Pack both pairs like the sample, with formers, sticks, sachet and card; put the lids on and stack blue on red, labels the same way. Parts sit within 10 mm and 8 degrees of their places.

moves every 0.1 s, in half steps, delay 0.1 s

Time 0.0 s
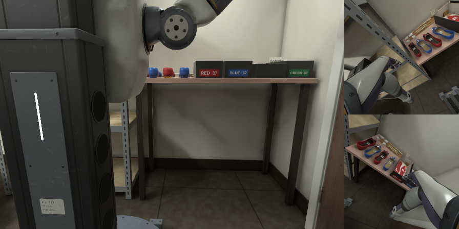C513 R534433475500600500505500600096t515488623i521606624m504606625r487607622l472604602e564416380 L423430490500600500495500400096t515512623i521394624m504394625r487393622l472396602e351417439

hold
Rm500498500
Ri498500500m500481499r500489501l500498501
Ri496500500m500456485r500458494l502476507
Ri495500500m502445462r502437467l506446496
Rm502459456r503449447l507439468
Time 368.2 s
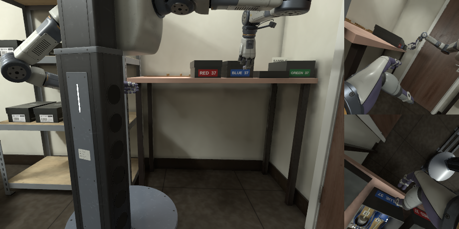C513 R599491515504561579498579439031t515524625i524570625m506570625r490540566l478539559e592446412 L442524492575523438434534433096t515512623i521394624m504394625r487393622l472396602e341497449

R623514538482506502500
R617514539482506502500
R607514536483506500500
R594512533486506500500
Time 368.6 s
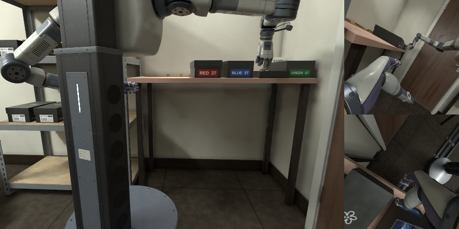C513 R623494521505570571494571430031t515524625i524570625m506570625r490540566l478539559e592447430 L442524492575523438434534433096t515512623i521394624m504394625r487393622l472396602e341498449

R576510527488504499500
R555506519491504499500
R531504512
R511500505
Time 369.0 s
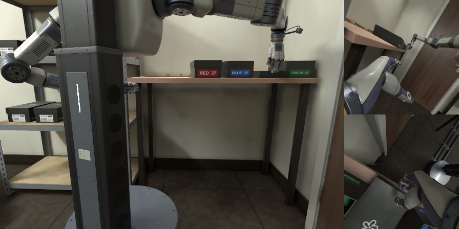C513 R639496526506576564491565424031t515524625i524570625m506570625r490540566l478539559e587446450 L442524492575523438434534433096t515512623i521394624m504394625r487393622l472396602e341498449

hold
hold
R500504500
R499516504
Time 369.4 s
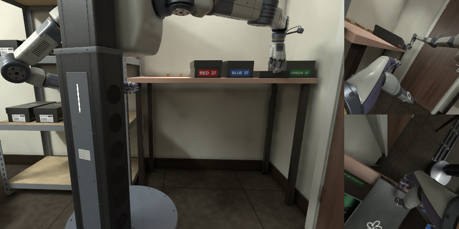C513 R641496526507577564491564424031t515524625i524570625m506570625r490540566l478539559e586446453 L442524492575523438434534433096t515512623i521394624m504394625r487393622l472396602e341498449

R499530504498500499500
R499534502
R499528492
R497514480
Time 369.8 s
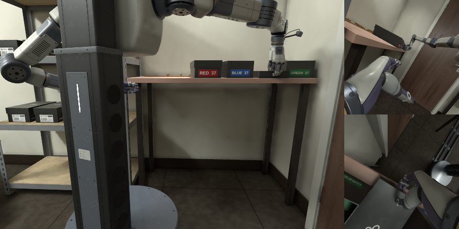C513 R641501527508577563492564423031t515524625i524570625m506570625r490540566l478539559e586448453 L442524492575523438434534433096t515512623i521394624m504394625r487393622l472396602e341498449

R496506470500500500500
R500494476t500506499
R502484484t500507499
R499482494t500507499
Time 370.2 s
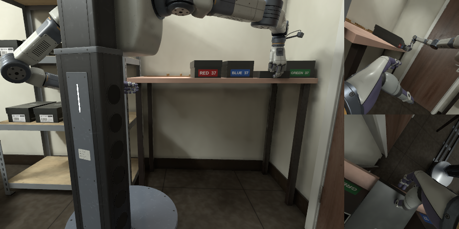C513 R640502523508577564492564424035t515520625i524570625m506570625r490540566l478539559e588449447 L442524492575523438434534433096t515512623i521394624m504394625r487393622l472396602e341498449

Rt500502500
Rt500499500
hold
hold
R501504498510500500500t500493500i500506500m500507500
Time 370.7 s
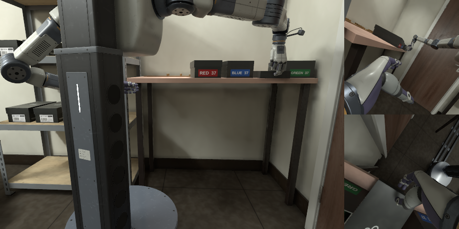C513 R640500522508577564492564424030t515524624i524570625m506570625r490540566l478539559e588448446 L442524492575523438434534433096t515512623i521394624m504394625r487393622l472396602e341498449

R501508496521500498500
R500510493527500497500
R500510493527500497500
R499510494527500497500
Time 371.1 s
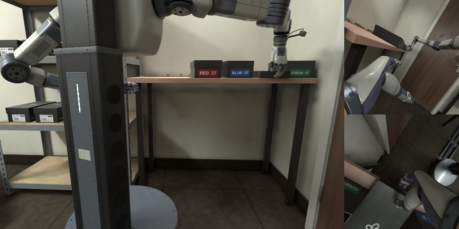C513 R640501522509569572493572431042t515518624i524575625m506576625r490540566l478539559e590450438 L442524492575523438434534433096t515512623i521394624m504394625r487393622l472396602e341498449

R499510494527500497500
R499510494528500498500
R501510496528500498500
R501510496527498497500
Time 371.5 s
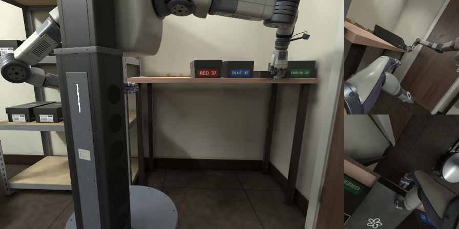C513 R640502521510554583494584446044t515518624i524576625m506577625r490540566l478539559e592452426 L442524492575523438434534433096t515512623i521394624m504394625r487393622l472396602e341498449

R500510497527498497500
R498510496527500497500
R500510497526500499500
R502510504517500497500
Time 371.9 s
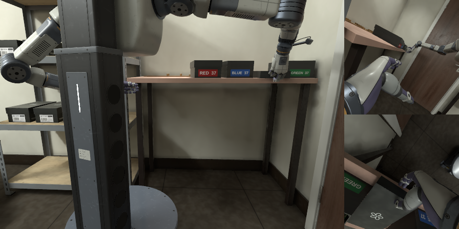C513 R640504521511538592496593463044t515518624i524576625m506577625r490540566l478539559e592453418 L442524492575523438434534433096t515512623i521394624m504394625r487393622l472396602e341498449

R502510511508500499500
R499506512
hold
hold
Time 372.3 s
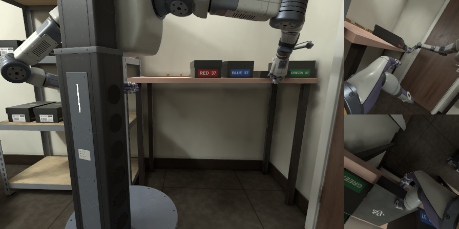C513 R640505522511530595497595470044t515518624i524576625m506577625r490540566l478539559e591454416 L442524492575523438434534433096t515512623i521394624m504394625r487393622l472396602e341498449

R500500500
hold
hold
R501500498
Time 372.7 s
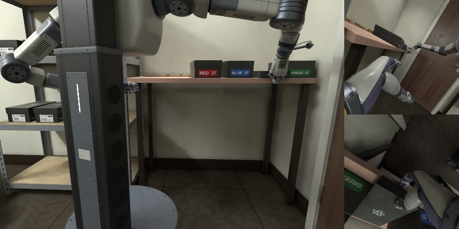C513 R640505522511530595497595470044t515518624i524576625m506577625r490540566l478539559e591454416 L442524492575523438434534433096t515512623i521394624m504394625r487393622l472396602e341498449

hold
hold
hold
Rt500505500i500495500m500495500
hold
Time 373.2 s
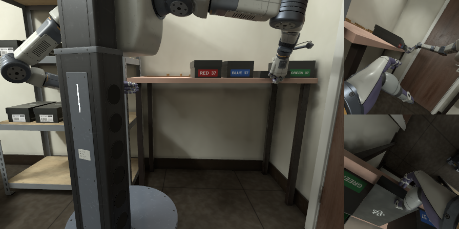C513 R640505522511530595497595470044t515518624i524576625m506577625r490540566l478539559e591454416 L442524492575523438434534433096t515512623i521394624m504394625r487393622l472396602e341498449

Rt500505500i500495500m500495500
Rt500501500i499499500m500499500
Rt501518496i499492498m500492497r500500498l501500499
Rt503535488i498483495m499485494r500500497l501500497
Rt505545481i498477493m499479492
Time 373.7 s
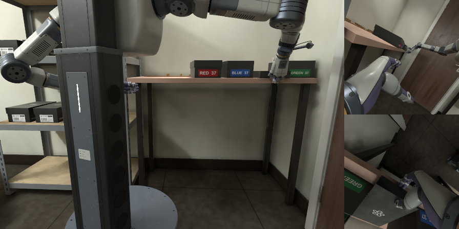C513 R640505522511530595497595470037t515520624i524572625m506572625r490540566l479539559e591454416 L442524492575523438434534433096t515512623i521394624m504394625r487393622l472396602e341498449

Rr500500497
Ri498480494m500480492r500500497l500500498
Rt505542481i497479493m499479491l500500498
Rr500500497l500501498
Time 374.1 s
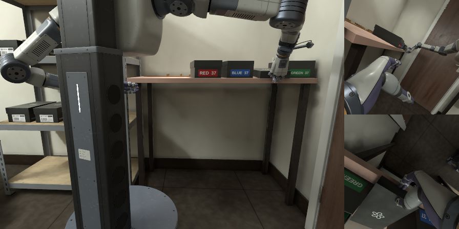C513 R640504522511530595497595470030t515524624i524568625m506570625r490540562l479539556e591454416 L442524492575523438434534433096t515512623i521394624m504394625r487393622l472396602e341498449

Rt505543481m499479491l501501498
R496496502r500501497l500501498
R490478503
R489454502500498500500r500501498l500501498
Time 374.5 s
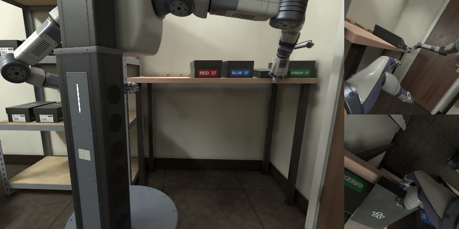C513 R640504522511530595497595470030t514524624i523568625m505570625r490540559l479541553e591454416 L442524492575523438434534433096t515512623i521394624m504394625r487393622l472396602e341498449

R493430500
R497418500500498500500
R499418502t506541481i498478492m500478490r499501499
R493420503498498499500
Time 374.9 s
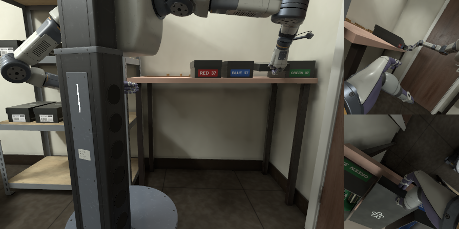C513 R639492522510530595497595470030t514525624i523569625m505571625r491541557l479541551e592451415 L442524492575523438434534433096t515512623i521394624m504394625r487393622l472396602e341498449

R487420505498498499500
R470430511498496503500
R447450519497496505500
R430466526494496505500
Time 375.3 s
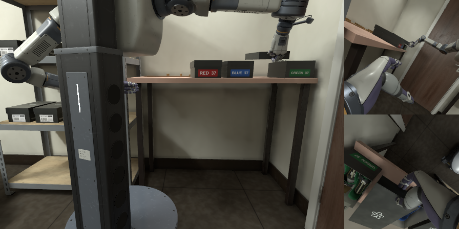C513 R636477523508532594497595468030t514525624i523569625m505571625r490542556l479542551e592448416 L442524492575523438434534433096t515512623i521394624m504394625r487393622l472396602e341498449

R419476531494496505500
R418480530493494507500
R416484529493494507500e501494523
R419484528493494507500e501488526
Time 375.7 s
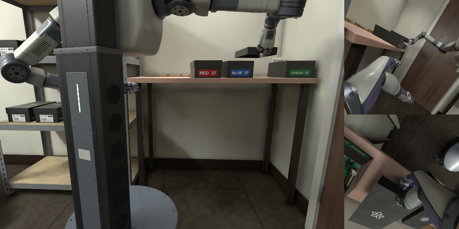C513 R620471529504537593494593463030t514525624i523569625m505571625r490542556l479542551e592447419 L442524492575523438434534433096t515512623i521394624m504394625r487393622l472396602e341498449

R418484530494494505500e501490530
R424484527494496505500e499498529
R438488522495496504500
R461492514495496504500
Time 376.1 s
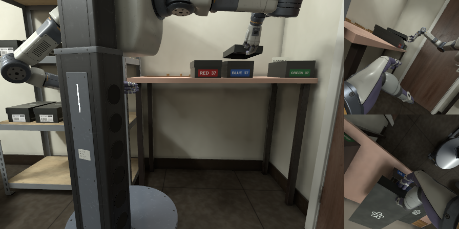C513 R604468534500542591492590458030t514525624i523569625m505571625r490542556l479542551e592445424 L442524492575523438434534433096t515512623i521394624m504394625r487393622l472396602e341498449

R480496508
R496498502
hold
hold
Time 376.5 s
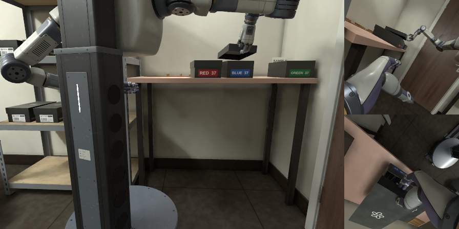C513 R599467536497545589492589455030t514525624i523569625m505570625r490542556l479542551e592445428 L442524492575523438434534433096t515512623i521394624m504394625r487393622l472396602e341498449

R504506501500498503500
R506512502498496506500
R506520502498496506500
R503522502498498503500
R498518499499500502500
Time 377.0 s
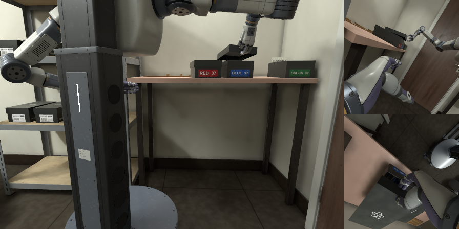C513 R599470536494545589490588454029t514525624i523569625m505570625r490542556l479542551e592446428 L442524492575523438434534433096t515512623i521394624m504394625r487393622l472396602e341498449

R494512498499500502500
R491506496
R488502496t507541482m500478490r500501499l500500499
R488504496500498493500
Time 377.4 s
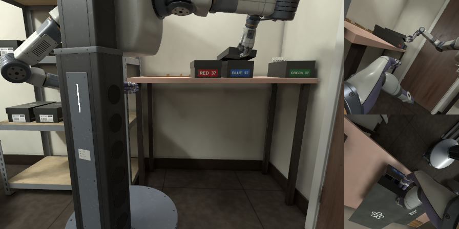C513 R598473536494547588489588453029t514525624i523569625m505570625r490542556l479542551e592446428 L442524492575523438434534433096t515512623i521394624m504394625r487393622l472396602e341498449

R490508497501498488500
R491514499502498484500
R497516498502498484500
R499514494501500488500
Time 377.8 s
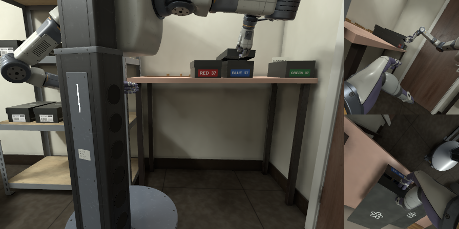C513 R596474535496546588495588453029t515525624i523569625m506570625r490543556l478542550e592447427 L442524492575523438434534433096t515512623i521394624m504394625r487393622l472396602e341498449

R501510491
R501512488501502498500
R500514490503502500500
R501516491503502500500
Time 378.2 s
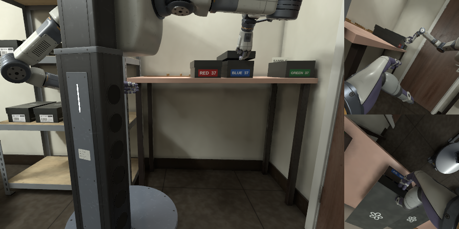C513 R596476534498545589500589455029t515526624i523569625m506569625r490543556l478542550e592447424 L442524492575523438434534433096t515512623i521394624m504394625r487393622l472396602e341498449

R502518494503500500500
R502522494503500500500
R501522496503500500500t506540482i498476491
R502514497
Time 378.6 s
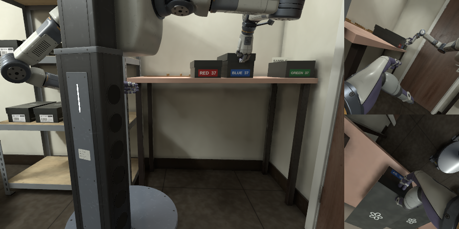C513 R596480533498541591499591459029t515526624i523569625m506569625r490543556l478542550e592448420 L442524492575523438434534433096t515512623i521394624m504394625r487393622l472396602e341498449

R501508498498500499500
R500504500498502499500
hold
Rt502541482i497476491
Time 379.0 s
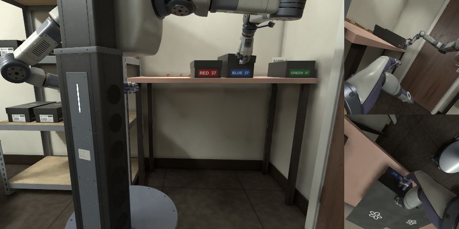C513 R596481533498539592499592461029t518525624i524569625m506568624r490543556l478542550e592448419 L442524492575523438434534433096t515512623i521394624m504394625r487393622l472396602e341498449

hold
R502498501497500500500
R502492504498500503500
R502486504498500506500
R501482506497500508500t503540482m500482492
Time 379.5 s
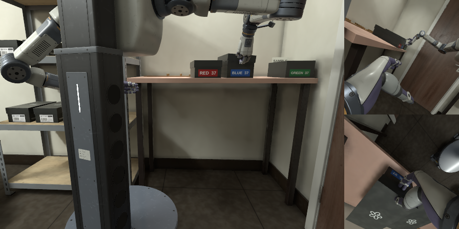C513 R597481533498539592498592461028t516526624i523570625m506567624r490543556l478542550e592448419 L442524492575523438434534433096t515512623i521394624m504394625r487393622l472396602e341498449

R502484504497498505500t504542480i497468488m500492500
Ri496467487m500497503
R501498498498498499500t507540481i496465486m500501505
R502502497498498499500
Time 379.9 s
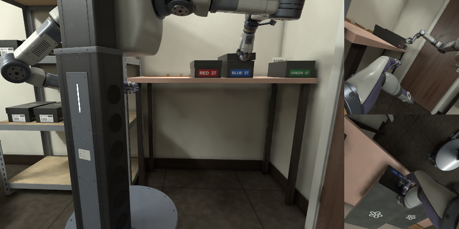C513 R596478533495540591495591459015t513530623i526571626m506551617r490543556l478542550e592448421 L442524492575523438434534433096t515512623i521394624m504394625r487393622l472396602e341498449

R504508498497498498500
Rt508539480i495464484m500503504
R499502502500500497500
R498502499500500497500t509539480i496463484m500504504
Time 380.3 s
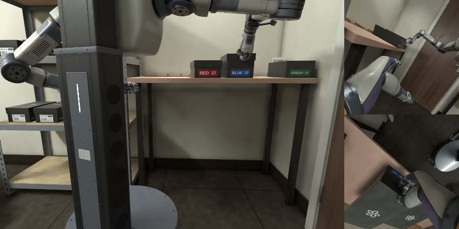C513 R597478533494541591496591459015t512531623i523572627m506551618r490543556l478542550e592448421 L443524492575523438434534433096t515512623i521394624m504394625r487393622l472396602e341498449

hold
Rm500505505
R502502501
hold
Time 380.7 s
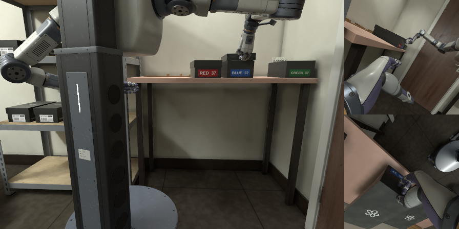C513 R596478533494541591496591459017t514531624i525572627m505553619r490543556l478542550e592448420 L442524492575523438434534433096t515512623i521394624m504394625r487393622l472396602e341498449

R500496500
R498492496
R496490492
R493490490500500500500
